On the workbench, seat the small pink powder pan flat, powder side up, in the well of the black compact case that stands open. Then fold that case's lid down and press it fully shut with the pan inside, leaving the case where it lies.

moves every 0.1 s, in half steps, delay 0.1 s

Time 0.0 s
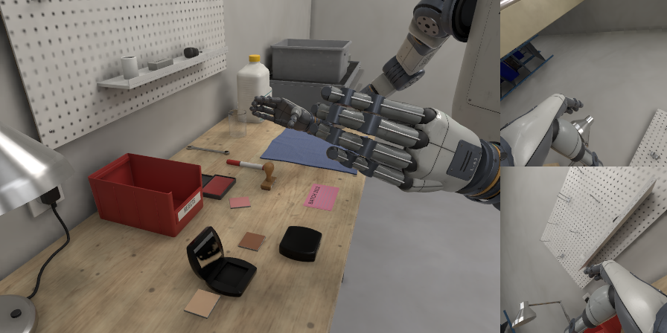C527 R515576476449483416426458553096t515488623i521606624m504606625r487607622l472604602e601553485 L527531337414487550541542581096t515512623i521394624m504394625r487393622l472396602e637578332

hold
Rm500498500
Ri498500500m500481499r500489501l500498501
Ri496500500m500456485r500458494l502476507
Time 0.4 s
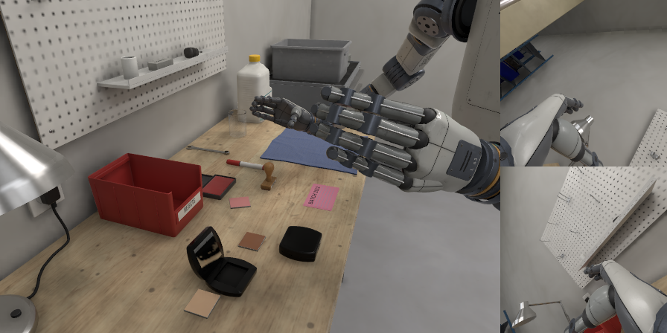C527 R515576476449483416426458553096t515488623i521606624m504605625r487606622l472604602e601553485 L527531337415487550541542581096t515512623i521394624m504394625r487393622l472396602e637578332

Ri495500500m502445462r502437467l506446496
Rm502459456r503449447l507439468
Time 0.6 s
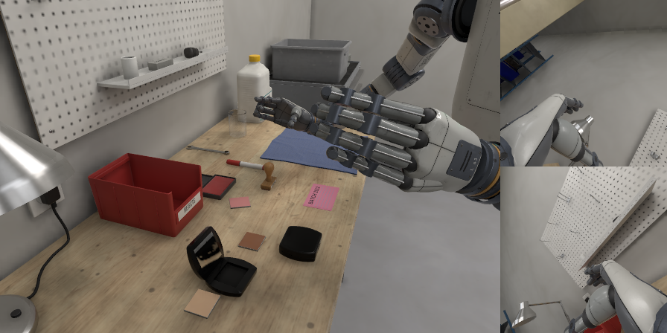C527 R515576476449483416426458553080t515488623i517606624m504561609r488562613l474577609e601553485 L527531337415487550541542581096t515512623i521394624m504394625r487393622l472396602e637578332

Ri498500500m502482469r502477457l505461455
Rl501489465
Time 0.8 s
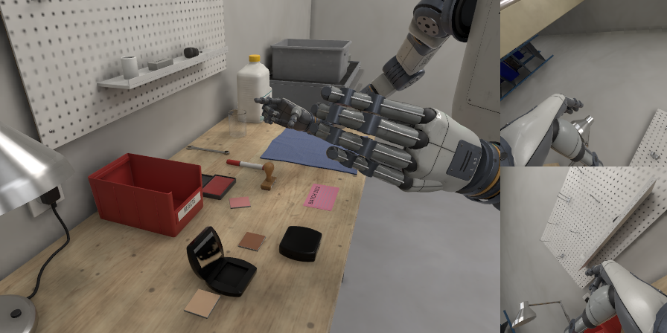C527 R515576476449483416426458553071t515488623i516604624m506544581r490539574l479538577e601553485 L527531337415487550541542581096t515512623i521394624m504394625r487393622l472396602e637578332

Rm500499494r500500496l500500486
Rt500501500i500499500m500500495r500501495l500501493
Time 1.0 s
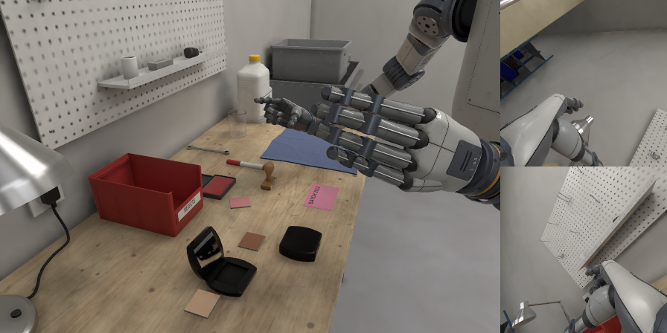C527 R515576476449483416426458553071t515488623i515605624m506543578r490539571l478538563e601553485 L527531337415487550541542581096t515512623i521394624m504394625r487393622l472396602e637578332

R500504498504502499500t500512501i500489501
R499510496511502498500t500514501i500488501m500500499
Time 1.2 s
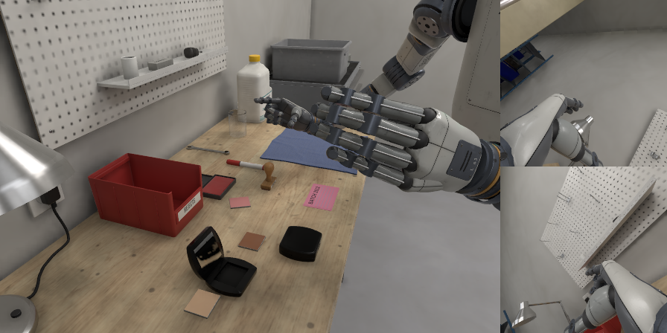C527 R515576476448484416426458553066t515491624i516601625m506543574r490540567l478539560e602553485 L527531337415487550541542581096t515512623i521394624m504394625r487393622l472396602e637578332

R500516492518504500500t500513499i500485495
R499520487525506500500t500510494i499492497
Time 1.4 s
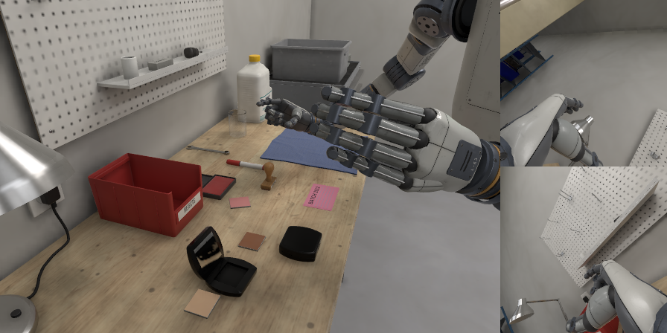C527 R515578475447489416427455551050t515502624i516591624m506543574r490540566l478539559e602553485 L527531337415487550541542581096t515512623i521394624m504394625r487393622l472396602e637578332

R500524484529508498500t500506494i500494493
R500528482533510497500t500504496i500498498
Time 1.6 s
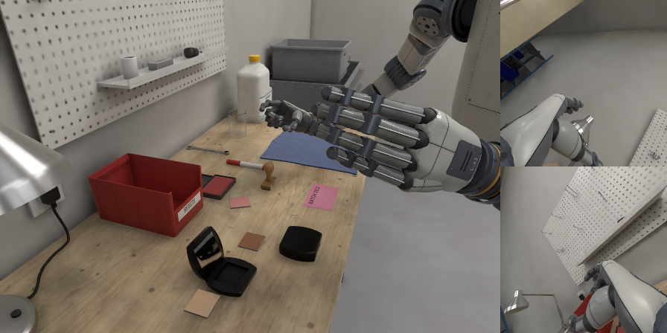C527 R515580474445496416428451549044t515506621i515587622m506543575r490540566l478539559e602553485 L527531337414487550541542581096t515512623i521394624m504394625r487393622l472396602e638578332

R500532482536510496500t500505501i500493497m500500499r500500499
R498532481536510496500t500500499i500500499m500501500r501500500
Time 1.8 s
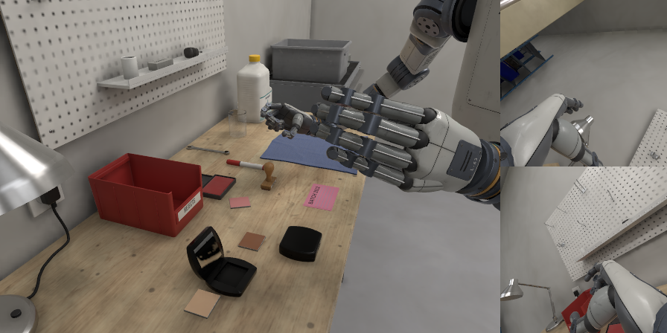C527 R515585471441511420430444544039t515509619i515584619m506543574r490540566l478539559e605552485 L527531337414487550541542581096t515512623i521394624m504394625r487393622l472396602e638578332

R499530479537510498500t498500498r501500500
R501528480537510498500t499499497r500500501
